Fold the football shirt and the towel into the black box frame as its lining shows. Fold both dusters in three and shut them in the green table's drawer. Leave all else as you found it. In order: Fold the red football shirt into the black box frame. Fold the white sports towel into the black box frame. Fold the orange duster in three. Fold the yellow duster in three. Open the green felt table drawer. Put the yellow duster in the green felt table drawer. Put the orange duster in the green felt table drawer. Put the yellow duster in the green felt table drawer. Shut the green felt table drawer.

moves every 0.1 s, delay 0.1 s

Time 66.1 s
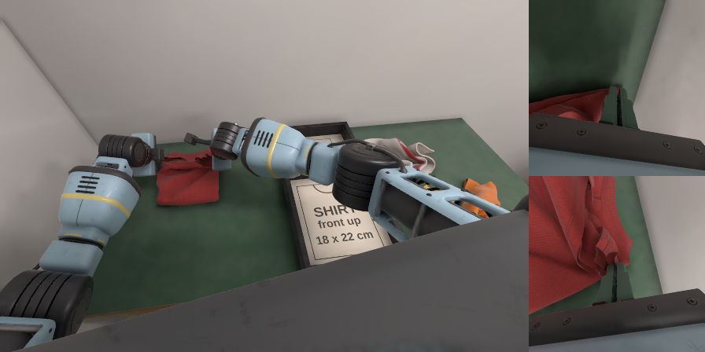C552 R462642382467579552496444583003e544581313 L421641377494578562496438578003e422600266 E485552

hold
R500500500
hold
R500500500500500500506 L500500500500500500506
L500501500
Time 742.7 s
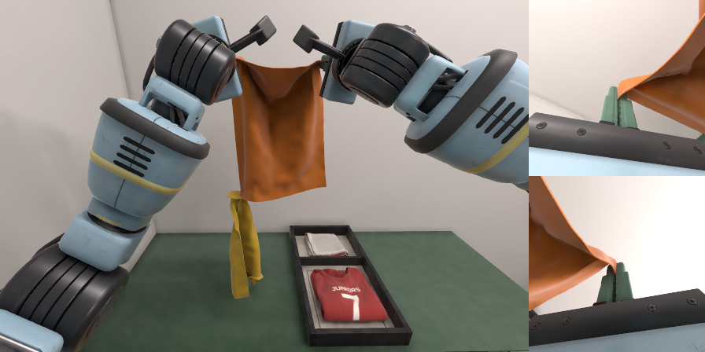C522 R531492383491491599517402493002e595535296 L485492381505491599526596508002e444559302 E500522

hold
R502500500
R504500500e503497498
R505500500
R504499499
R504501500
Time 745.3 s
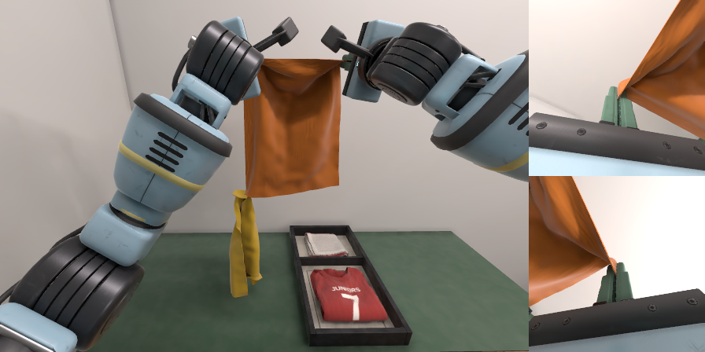C522 R544491386493491599516402493002e603536293 L494492384502491600526596509002e452556302 E500522

R521498506500503499500 L521498505500497500500
R522499506500503499500 L522498505500497500500
R520500505 L521500505
R508509500499501500500 L509509500498499500500
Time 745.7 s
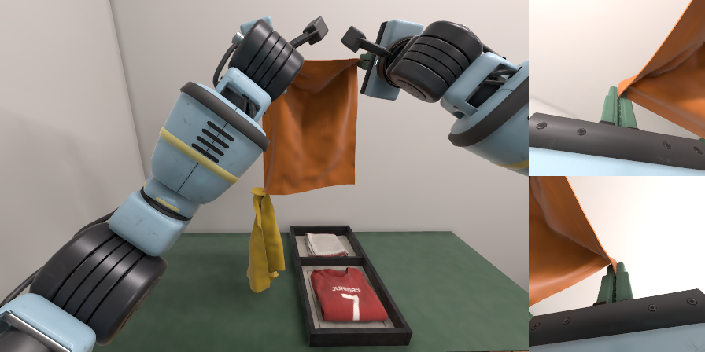C522 R554491388497492600515401492002e606536292 L504491387498491600526596509002e460551300 E500522

R494518494497501500500 L495518494497499500500
R487523491497501499500e504506499 L487523492497500500500
R486523491497500499500 L486523492497500500500
R485523490497500500500 L485523490497500500500
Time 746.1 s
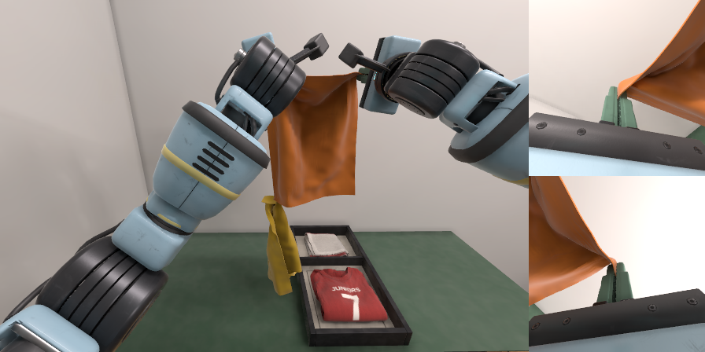C522 R551498385498495600514401495002e608538291 L501499384498495600526596506002e458556301 E500522

R483522489497500500500 L483522488497500500500
R480523488497500500500 L481523489497500500500
R479523488497500500500 L479523489497500500500
R479523489497500500500 L479523489497500500500
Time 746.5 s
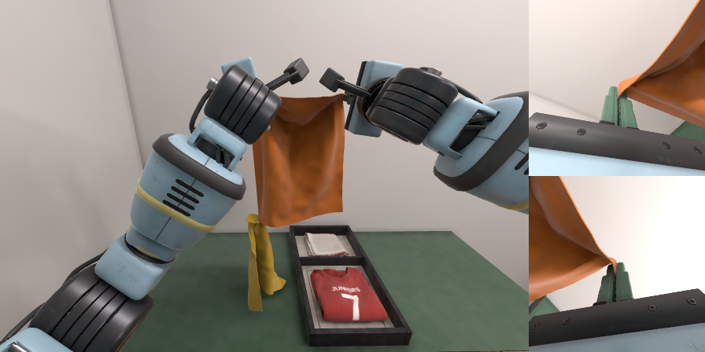C522 R542510380497500600514401500002e606542293 L492510378498500600526597501002e450570301 E500522

R480522489497500500500 L481523489497500500500
R481523488497500500500 L481523489497500500500
R481523488497500500500e493504504 L480523489498499500500
R480523488497500500500 L480523488498499500500
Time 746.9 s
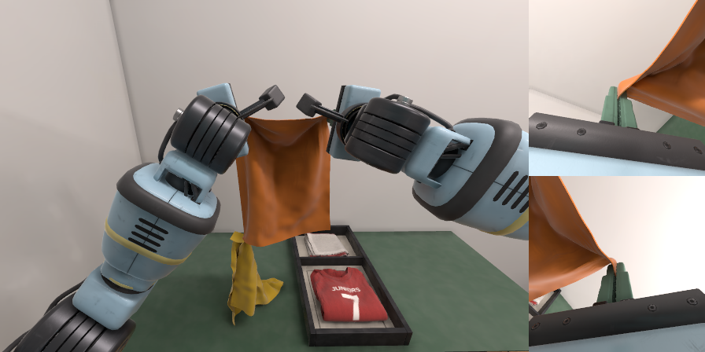C522 R533520375497505600514401505002e603545295 L484520373498504600526597497002e442580299 E500522

R480522488497500500500 L480523488497500500500
R480523489497500500500 L480523489497500500500
R480523489498500500500 L481523489497500500500
R480524489497500500500 L481524489497500500500
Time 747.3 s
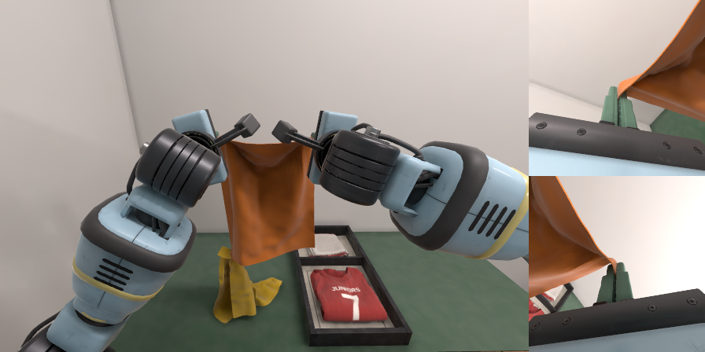C522 R525530369497508600514401509002e598548298 L475530368498508600526596493002e435589295 E500522

R479525488496500500500 L480525489497500500500
R480526488496500500500 L479526489496500500500
R480526488497500499500e486507505 L480526488496500500500
R480526488497500500500e485507505 L480526488497500500500
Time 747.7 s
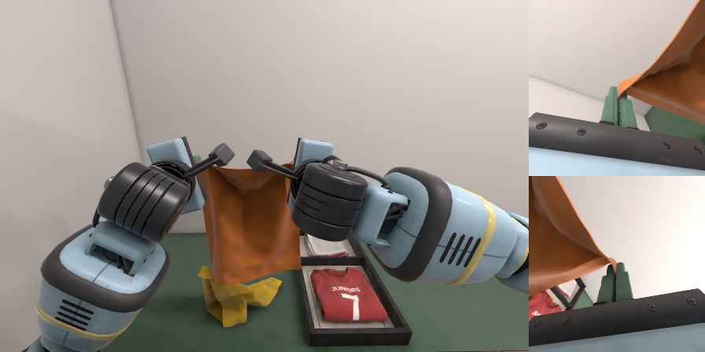C522 R516541364497513599513402514002e592552300 L466542363498513599526596488002e427598290 E500522

R480526489497500500500e484509505 L480526489497500500500
R479527489496500500500e483511505 L480527489496500500500
R479526488496500500500e482510505 L480526489497500500500
R480526488497500500500 L480526489497500500500
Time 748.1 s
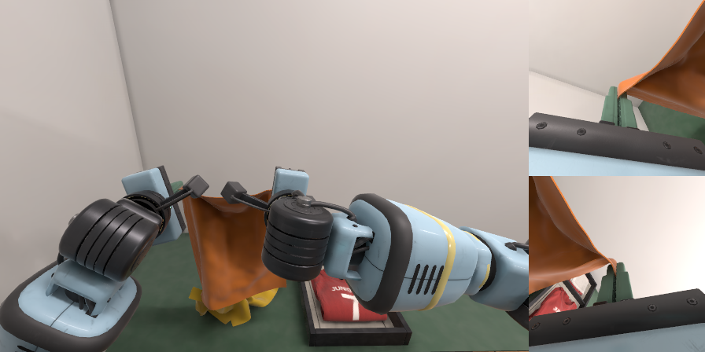C522 R507553359497518598514403519002e584557302 L457553358498517598526595484002e419606282 E500522

R481525489497500500500 L481525489497500500500
R488514493 L488514493
hold
L501500500499499500500
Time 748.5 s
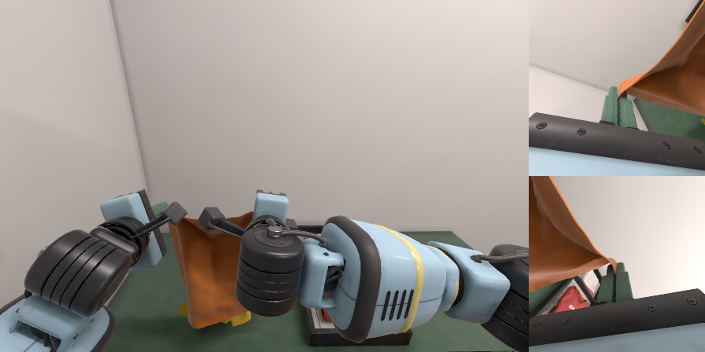C522 R501559356497521598514403521002e580560303 L452560354498519598526595482002e414610276 E500522

hold
hold
hold
hold
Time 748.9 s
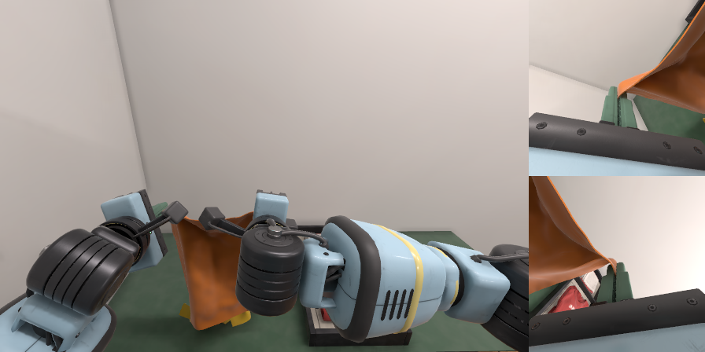C522 R502559356497521598514403521002e579560303 L452560354497520598526595481002e414610276 E500522

E502506
E507526
E514553
E518573
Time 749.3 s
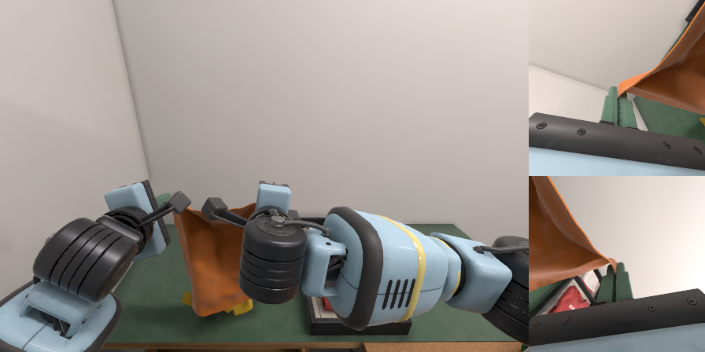C527 R505557356500521598514403521002e581558302 L455558356500520598526595480002e415608279 E501527

E518572
E512550
hold
hold
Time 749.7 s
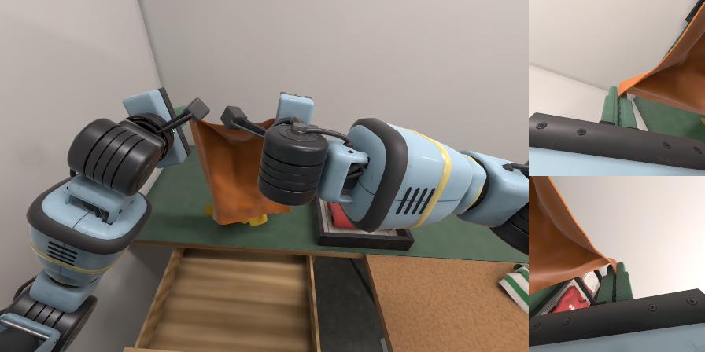C542 R513552358506521598516403520002e586552298 L463552360506520598525595479002e419603286 E505541

hold
hold
hold
hold
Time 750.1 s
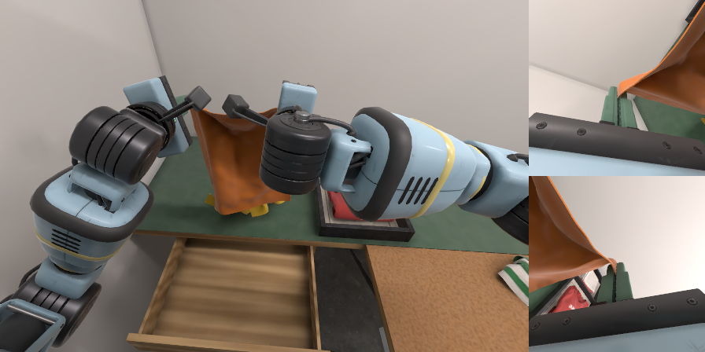C542 R513551358506521598516403520002e586552298 L464552361506520598525595479002e419602286 E505542

B499500500
B491500500
B476500500
B461500500
B452500500
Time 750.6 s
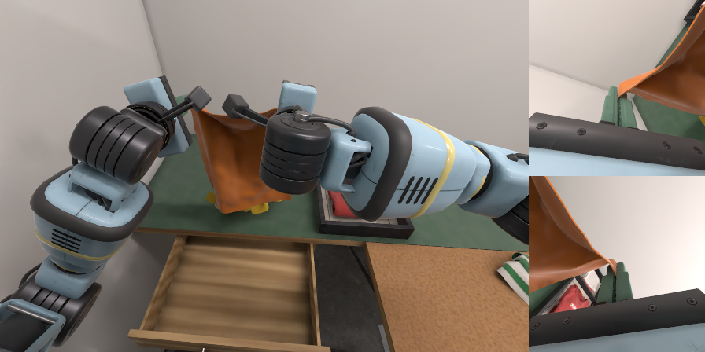C543 R513552358506522597516403520002e586552294 L464553360506521598525594478002e418602282 E505542

B451500499
B458500499
B473500500
B490500500
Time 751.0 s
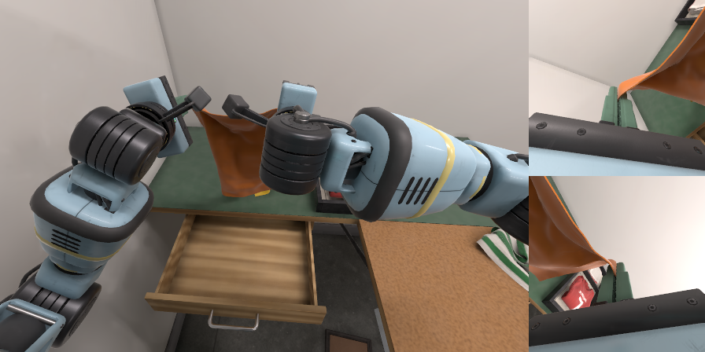C542 R513551358506520598516403519002e586552299 L464551361506520598525595479002e419603287 E505542

hold
hold
hold
R500499497
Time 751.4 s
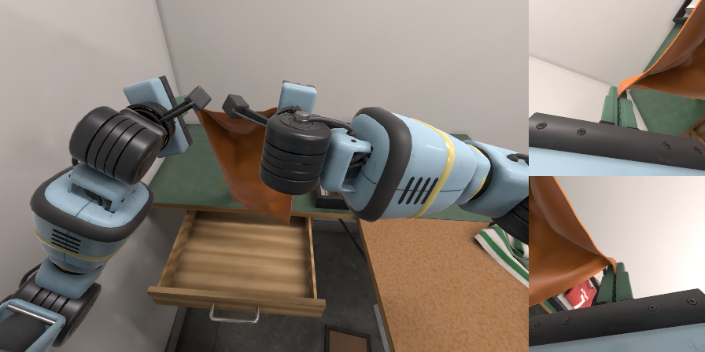C542 R513552358506521598516403520002e586552298 L464552361506521598525595479002e419602285 E505542

hold
hold
hold
hold
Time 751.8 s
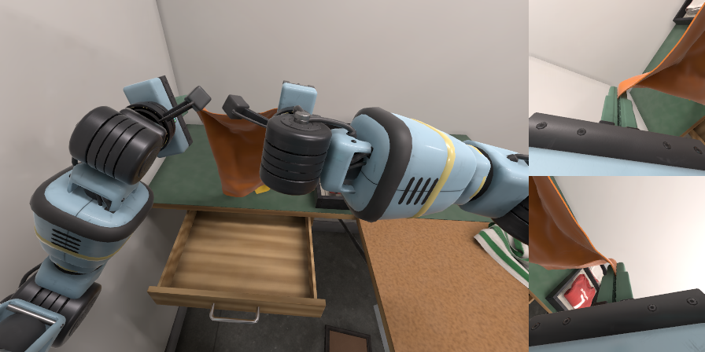C542 R513552358506521598516403520002e586552298 L464552361506520598525595479002e419602286 E505542

hold
hold
hold
hold
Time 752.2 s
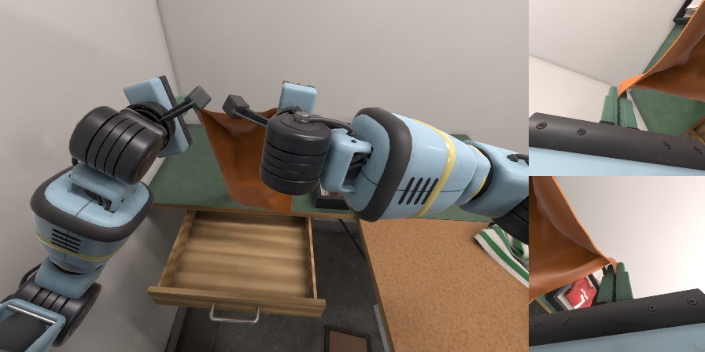C542 R513551358506521598516403520002e586552298 L464552361506520598525595479002e419602286 E505542

hold
hold
hold
hold
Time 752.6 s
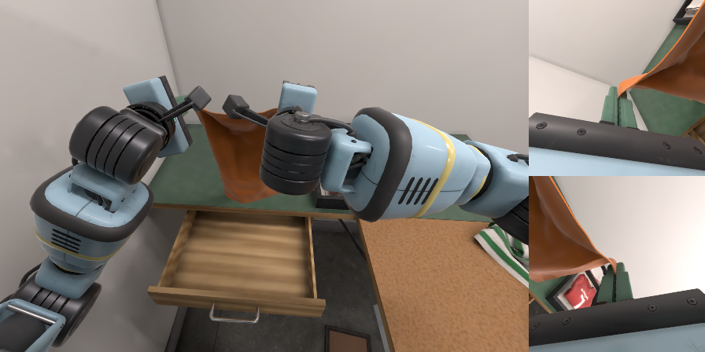C542 R513551358506521598516403520002e586552298 L464552361506520598525595479002e419602286 E505542

hold
hold
Le514508497
Le526513494
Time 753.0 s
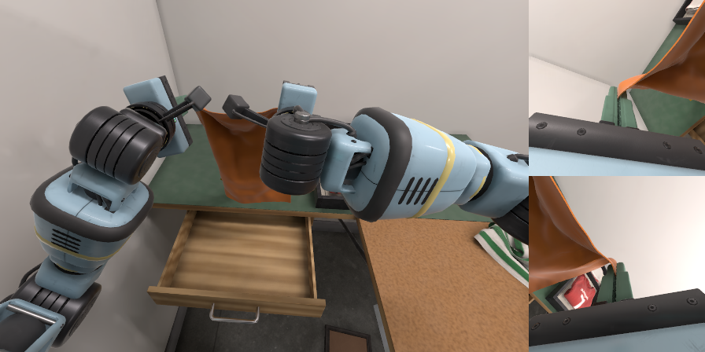C542 R513551358506521598516403520002e586552298 L464552361506520598524595479002e421604286 E505542

Le529514493
Le529512493
Le525510494
L500500500
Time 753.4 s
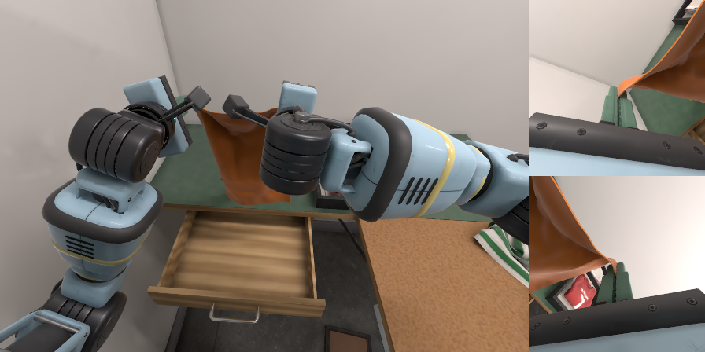C542 R513552358506521598516403520002e586552298 L464552361506520598525595479002e433609283 E505542

hold
hold
hold
hold
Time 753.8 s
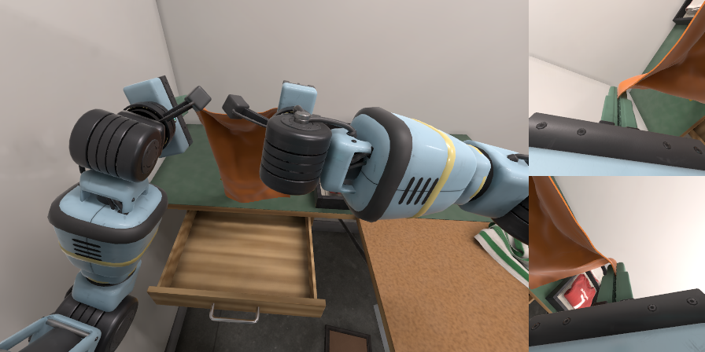C542 R513551358506521598516403520002e586552298 L464552361506520598525595479002e434609283 E505542

Re498513499
Re494528498
Re491535497
Re490534496
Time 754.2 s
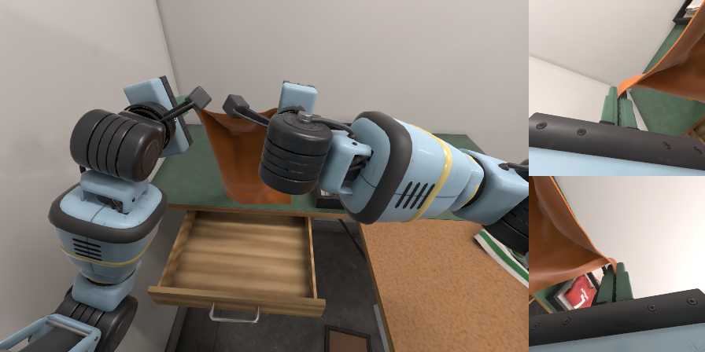C542 R513552358506521598516403520002e584562298 L464552361506520598525595479002e434609283 E505542

Re488533495
Re486533494
Re484533493
Re482531491
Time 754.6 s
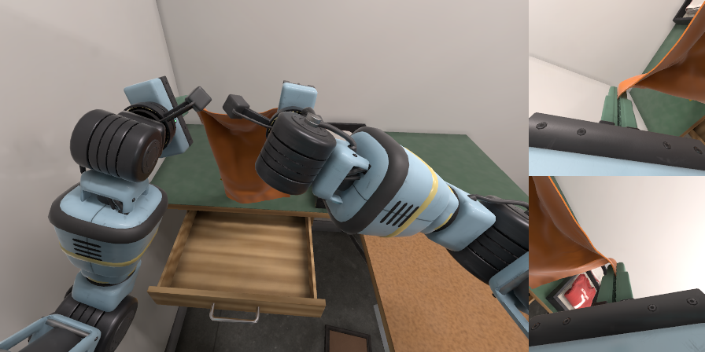C542 R513552358506521598516403520002e578576295 L464552361506520598525595479002e434609283 E505542

Re487521493
hold
hold
hold
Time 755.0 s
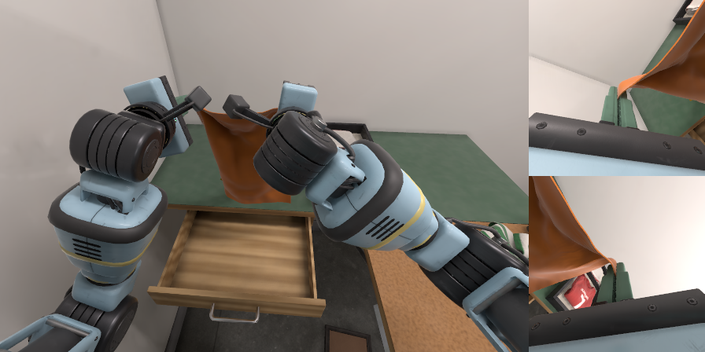C542 R513552358506521598516403520002e574581293 L464552361506520598525595479002e434609283 E505542

hold
R500500500
hold
hold
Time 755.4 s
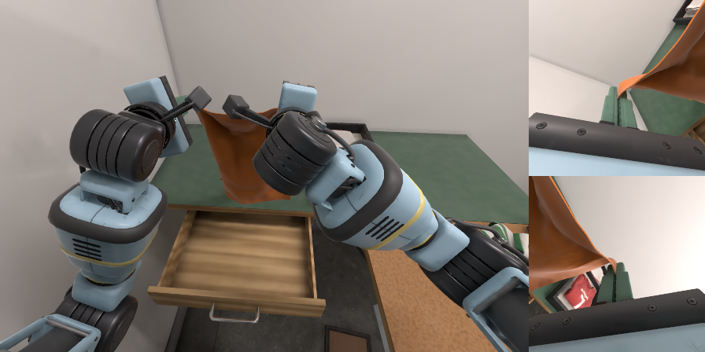C542 R513552358506521598515403520002e575581293 L464552361506520598525595479002e434609283 E505542

hold
hold
hold
R497510497497500500500 L497510497497500500500
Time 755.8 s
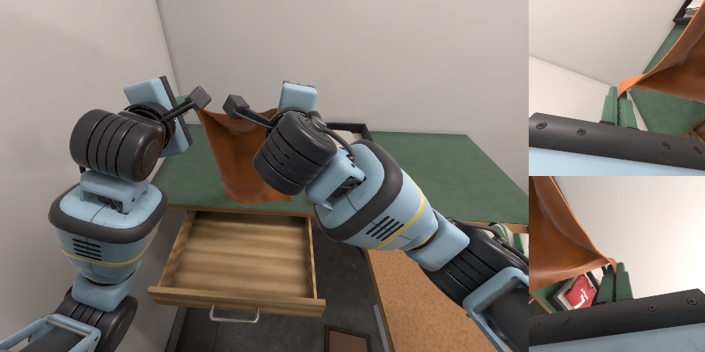C542 R513552358506521598516403520002e575581293 L464552361506520598525595479002e434609283 E505542

R494521493494500500500 L493520493494500500500
R491525492493500501500 L491524492492500501500
R491524492492500501500 L492524492492500501500
R492524492492500500500 L492524492492500500500
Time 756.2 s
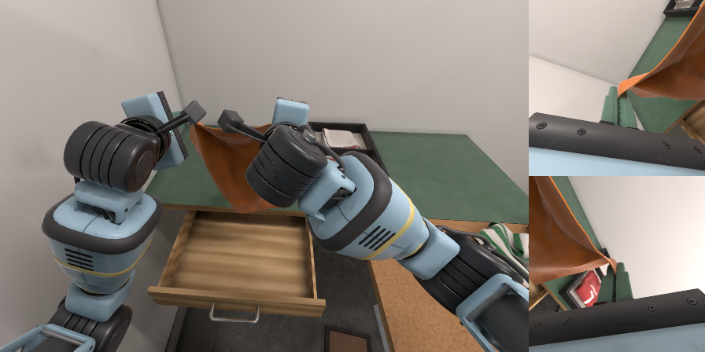C542 R510561355506530595516406529002e572585292 L461561358506530595524592469002e431612279 E505542

R492525492492500500500 L492524492492500500500e497509488
R492525492492500501500 L491524492492500501500e497508488
R492524492493500501500 L492524492492500501500
R492524492493500500500 L492524493493500500500
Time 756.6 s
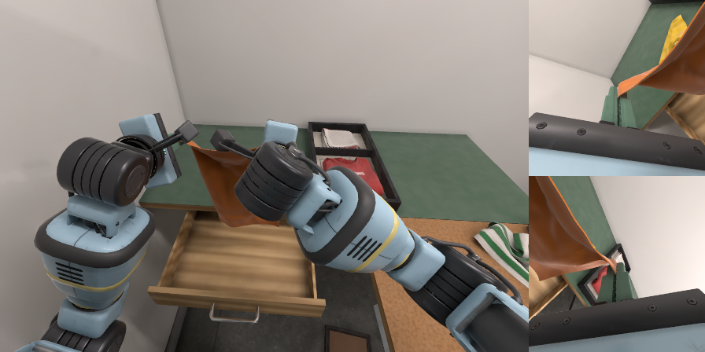C542 R507572351506541591517410540002e569590289 L457572354505541591523588459002e429616273 E505542

R493523492493500500500 L492522493493500500500
R496514495495500500500 L495513495
hold
hold
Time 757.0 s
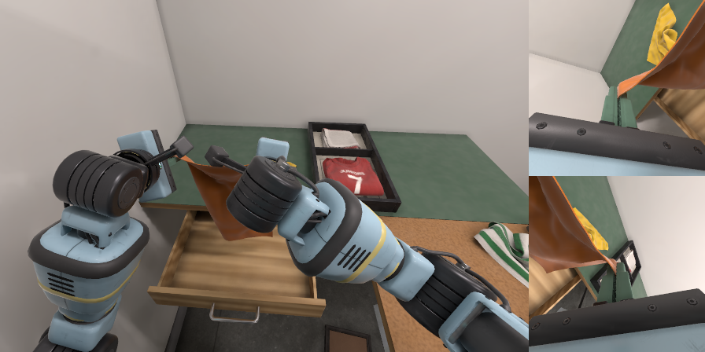C542 R505578349506547588517413546002e567592288 L455578352506547588523585453002e427618270 E505542

L500500501
hold
L500500500
hold
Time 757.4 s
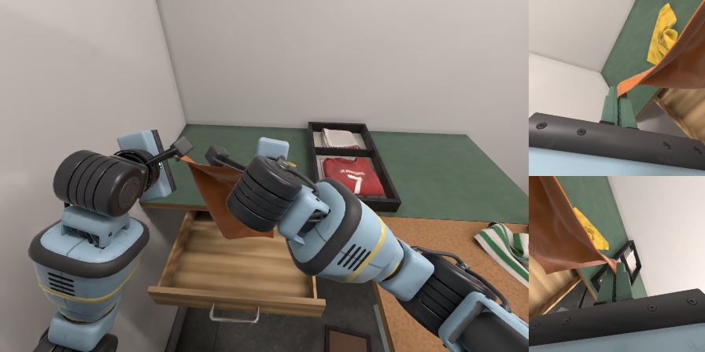C542 R505578349506547588517413546002e567592288 L455578352505547588523585453002e427618270 E505542

hold
hold
hold
hold
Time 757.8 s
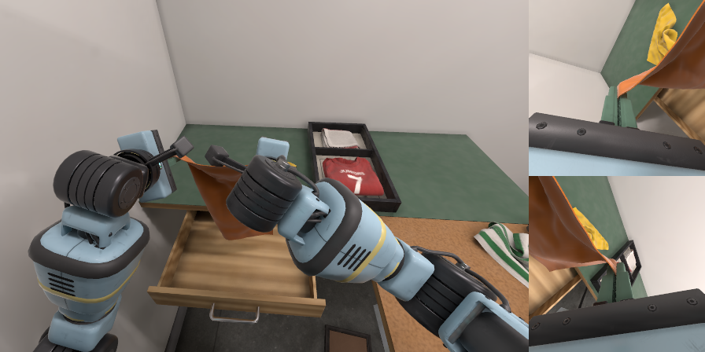C542 R505578349506547588517413546002e567592288 L455578352505547588523585454002e427618270 E505542

hold
hold
hold
B494501500
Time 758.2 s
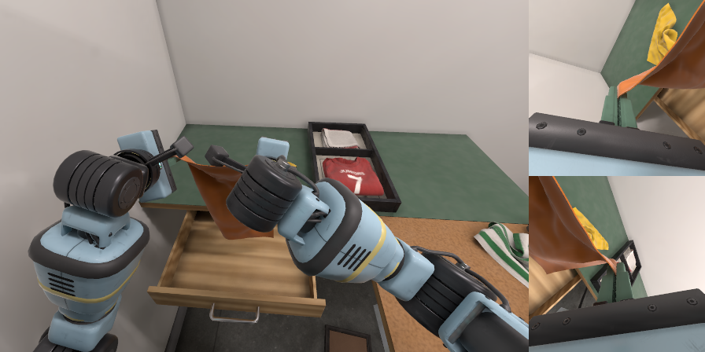C542 R505578349506547588517413546002e567592288 L455578352505547588523585454002e427618270 E505542

B481504500
B466506500
R498497495501500500500 B455508500
R498497495 B452509500
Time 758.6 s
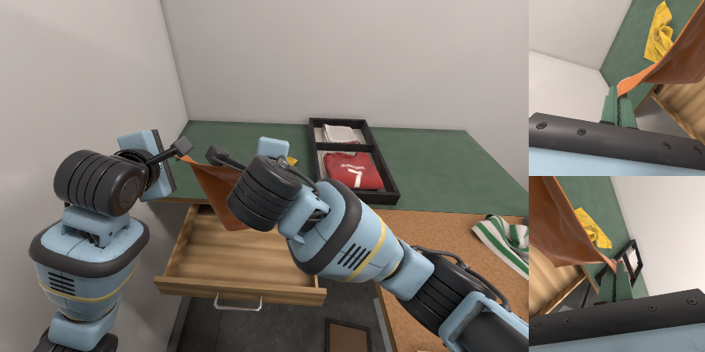C542 R505578349506547588517413546002e567592288 L455578352505547588523585453002e427617270 E505542

B459508500
B473505500
hold
hold
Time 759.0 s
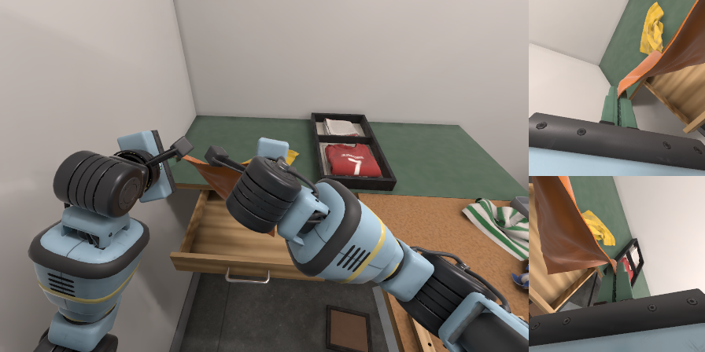C542 R505578349506546588517412545002e567592289 L455578352506546589523586454002e428618271 E505542

hold
hold
hold
hold
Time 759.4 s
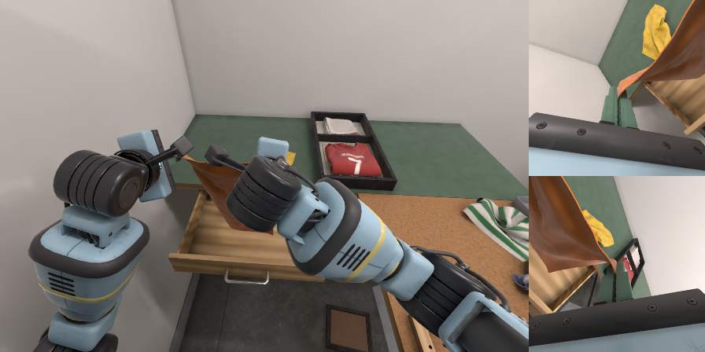C542 R504578349506547588517412545002e567592288 L455578352505547588523585454002e427618270 E505542

hold
hold
hold
hold
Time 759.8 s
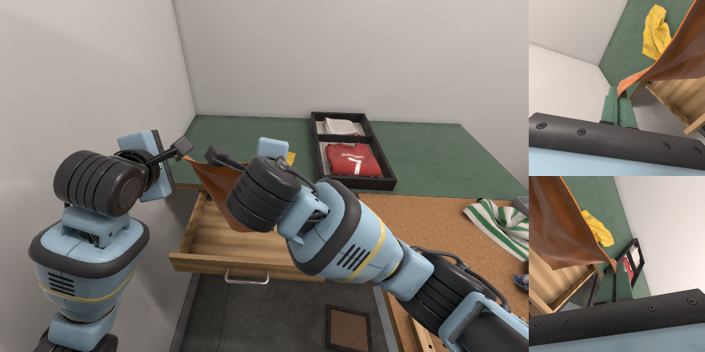C542 R504578349506547588517413545002e567592288 L455578352505547588523585453002e427618270 E505542

hold
hold
hold
hold
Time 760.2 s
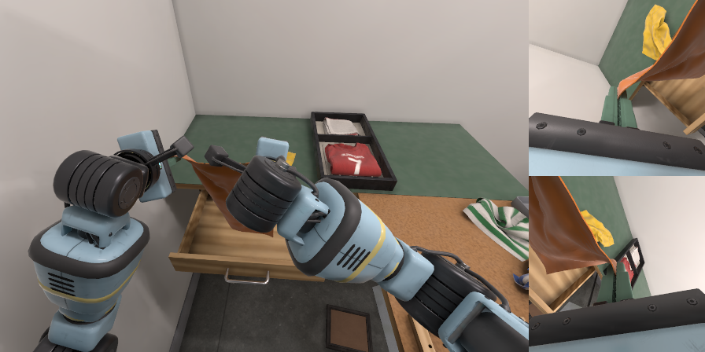C542 R504578349506547588517413545002e567592288 L455578352505547588523585454002e427618270 E505542

hold
hold
hold
hold
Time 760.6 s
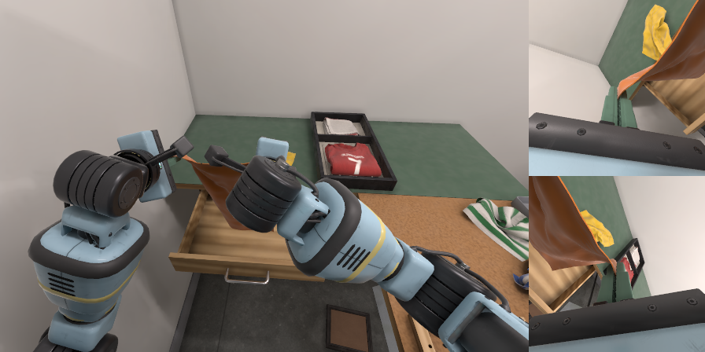C542 R504578349506547588517413545002e567592288 L455578352505547588523585454002e427618270 E505542

hold
hold
hold
hold
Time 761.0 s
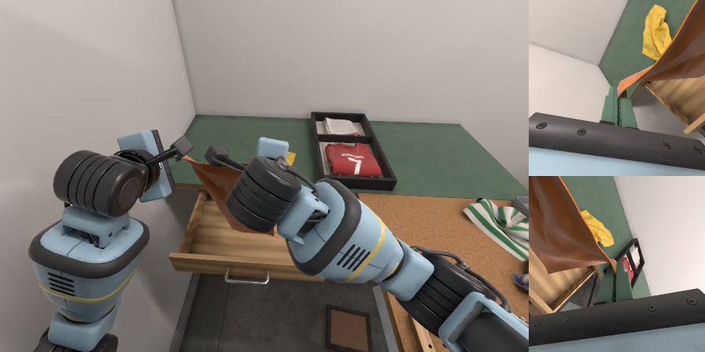C542 R504578349506547588517413545002e567592288 L455578352505547588523585454002e427618270 E505542

hold
hold
hold
hold
